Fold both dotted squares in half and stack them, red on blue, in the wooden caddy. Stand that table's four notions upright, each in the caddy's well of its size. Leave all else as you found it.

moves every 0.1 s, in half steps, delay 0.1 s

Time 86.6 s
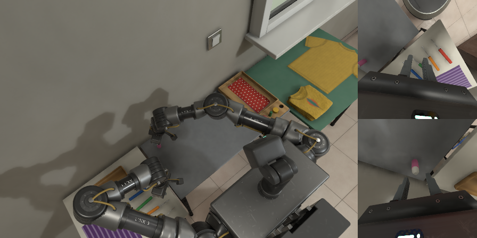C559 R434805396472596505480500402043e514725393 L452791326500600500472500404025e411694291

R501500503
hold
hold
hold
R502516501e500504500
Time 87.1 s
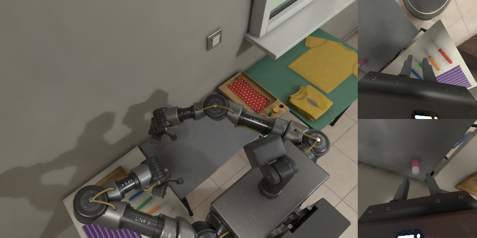C559 R434806396471596506480500402043e514726393 L452791327500600500472500404025e411694291

R502532501e498514499
R500544500
R497546501
R499542502
R501536503
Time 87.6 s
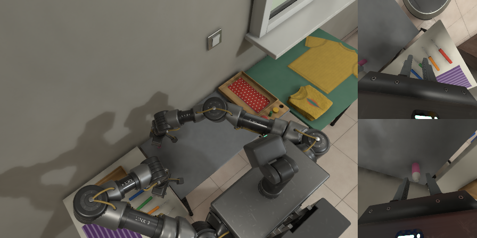C559 R434813397471596506480500402043e513730392 L452791327500600500472500404025e411694291

R499520502
hold
hold
hold
R502500501500500500460
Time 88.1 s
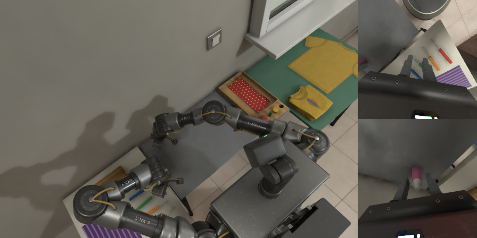C559 R434818397471596506480500402043e513734391 L452791327500600500472500404025e411694291

R502500501500500500460
R500500500500500500462
hold
hold
hold
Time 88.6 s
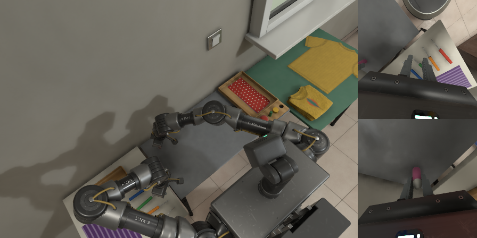C559 R434818397471596506480500402021e513734391 L452791327500600500472500404025e411694291

R502486501
R502460501
R504432502
R513414502
R538426510
R571452523e561448587
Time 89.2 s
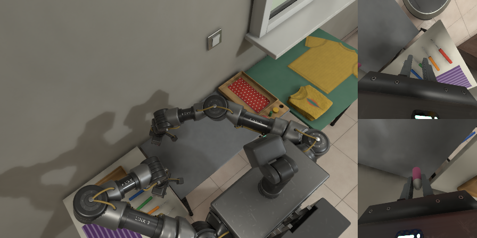C559 R435807397471596506480500402021e515726394 L452791327500600500472500404025e411694291

R598478532e578462602
R610492535e591478604
R613500534e592490593
R613502534e593490583
R613502533e592490571
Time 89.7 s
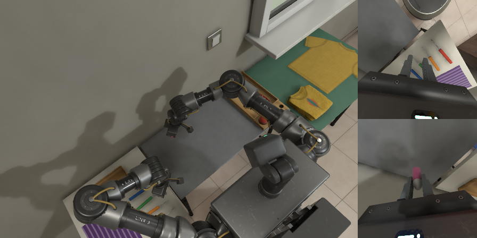C559 R457800404471595506480500402021e534718417 L452791327500600500472500404025e411694291

R614502535
R614502535
R616502536
R615502534
R614502535e607496541
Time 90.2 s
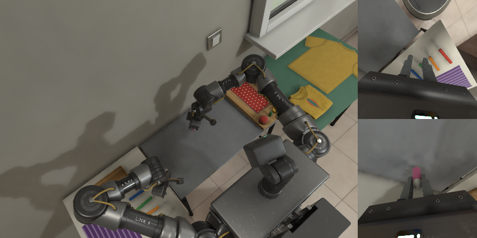C559 R485800413471595506480500402021e558716433 L452791327500600500472500404025e411694291

R614502535e611494534
R613502534e612500527
R613502533e617502521
R613500534
R614500535
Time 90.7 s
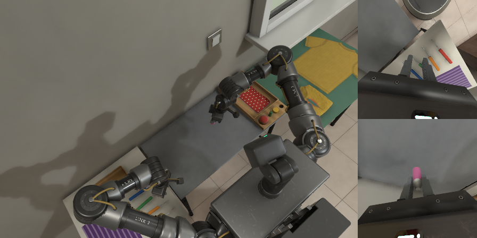C559 R513800421471595506480500402021e586716441 L452791327500600500472500404025e411694291

R613500534
R611502534
R611500534
R611500534e629512471
R611500534e624514462
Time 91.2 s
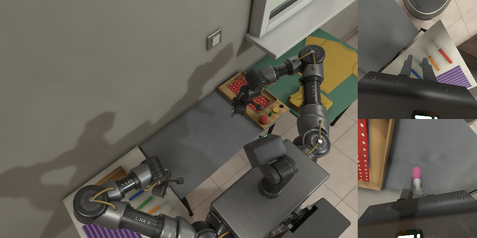C559 R542800430471596506480500402021e619720440 L452791327500600500472500404025e411694291

R611500534e622516454
R611500534
R611500534
R613500534
R611500534500502500500
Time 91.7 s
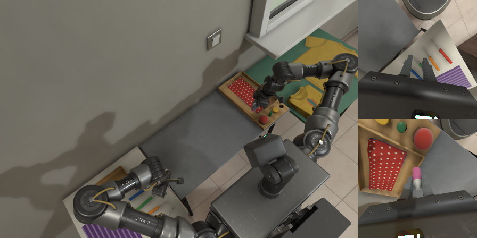C559 R570800438471595506480500402021e650725428 L452791327500600500472500404025e411694291

R611500534
R610504535
R608508534
R588518526
R553534515
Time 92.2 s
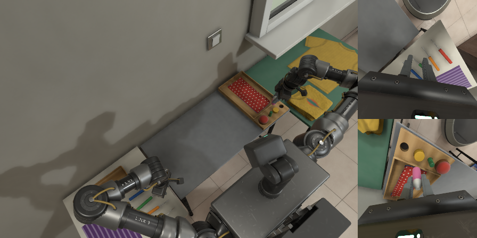C559 R598801447470595506479499402021e669732411 L452791327500600500472500404025e411694291

R521536506
hold
hold
hold
hold
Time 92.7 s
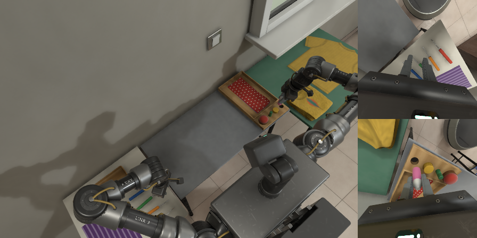C559 R605807449471596506479500402021e672734408 L452791327500600500472500404025e411694291

hold
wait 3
R497500501
hold
hold
hold
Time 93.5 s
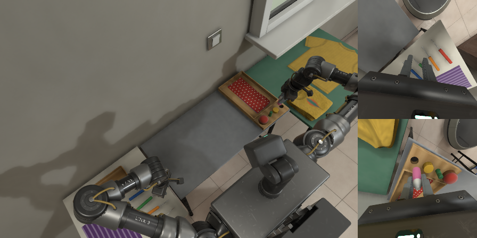C559 R605807449471595506479500402021e672734408 L452791327500600500472500404025e411694291

R513510497
R522522496
R523528494
R515528496e505510491
R507524499e501510498
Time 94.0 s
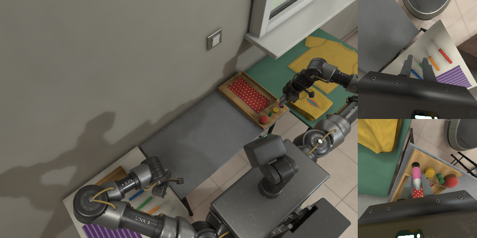C559 R608810449471595506479500402021e673734406 L452791327500600500472500404025e411694291

R502522501
R500522500
R500520500
R500512500
hold
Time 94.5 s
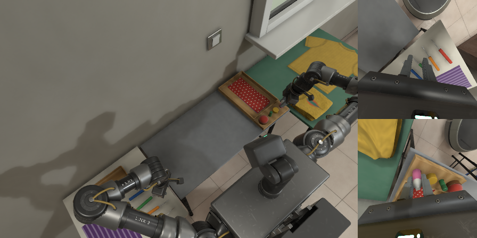C559 R609816449471596506479500402021e673736406 L452791327500600500472500404025e411694291

hold
hold
R498500499500500500510
hold
hold
hold
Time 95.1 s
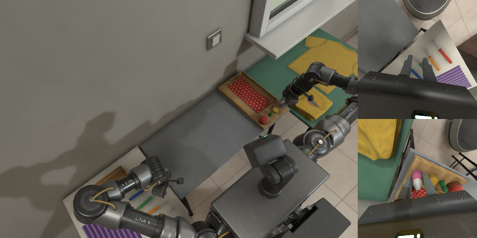C559 R608817449471596506479500402031e673736406 L452791327500600500472500404025e411694291

R500486500
R500462500
R496436498500500500503
R491420495
R475416487499500497514
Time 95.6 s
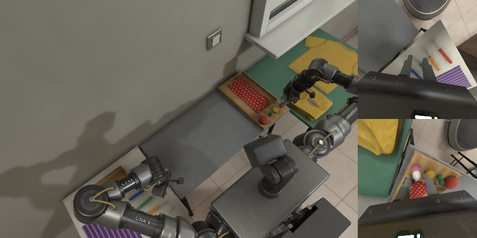C559 R608808448471595506479500402034e674735405 L452791327500600500472500404025e411694291

R451422477
R442438473500500496515
R449456477499502497500
R460468482
R465474485498500499500
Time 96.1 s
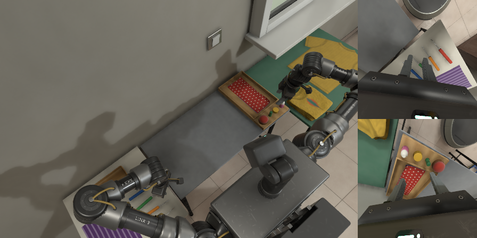C559 R597792443473596507478500402063e669731411 L452791327500600500472500404025e411694291

R470476485499500497507e478476522 Le502500501
R468474484e479470519
R465468485
R473476486498500499500
R486490493
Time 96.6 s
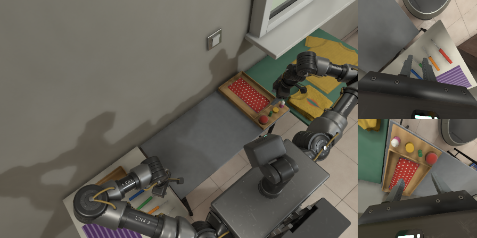C559 R589785440474596506478500403070e664725416 L452791327500600500472500404025e411694291

hold
hold
hold
hold
hold
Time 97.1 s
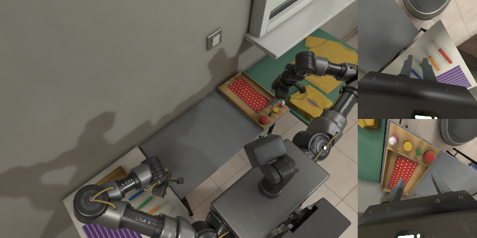C559 R588785439474597506478500403070e663724418 L452791327500600500472500404025e411694291

hold
hold
hold
hold
hold
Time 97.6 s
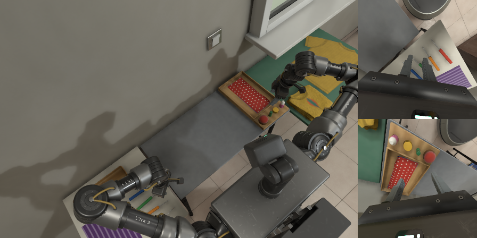C559 R588785439474596506478500403070e663724417 L452791327500600500472500404025e411694291

hold
hold
hold
hold
hold
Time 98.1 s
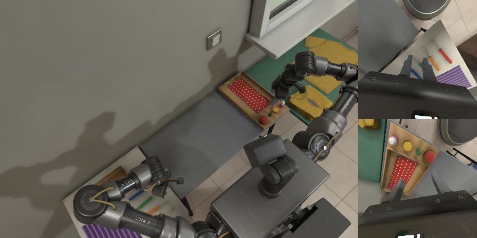C559 R588785439474596506478500403070e663724417 L452791327500600500472500404025e411694291

done
